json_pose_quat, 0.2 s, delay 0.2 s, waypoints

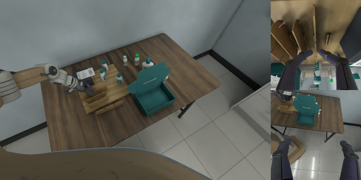R 271 -390 444, 52 44 -73, 69 -72 6, 126, tips 0 -74 146, 0 74 147. L 455 376 70, 31 -35 -88, 74 67 0, 14, tips 0 16 146, 0 -15 147. Base. Head 12 57. Camera 82 14 760, 53 11 -84, 20 -98 0
{"right": {"position": [0.271, -0.390, 0.444], "rotation": [0.110, -0.860, -0.356, -0.349], "gripper": 0.126, "thumb": [0.000, -0.074, 0.146], "index": [0.000, 0.074, 0.147]}, "left": {"position": [0.455, 0.376, 0.070], "rotation": [0.220, 0.395, 0.886, -0.100], "gripper": 0.014, "thumb": [0.000, 0.016, 0.146], "index": [0.000, -0.015, 0.147]}, "base": [0.000, 0.000, 0.000], "head": [0.201, 0.999]}

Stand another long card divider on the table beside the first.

{"right": {"rotation": [0.110, -0.860, -0.356, -0.350]}, "left": {"position": [0.455, 0.376, 0.055], "rotation": [0.220, 0.399, 0.885, -0.099], "index": [0.000, -0.016, 0.147]}}
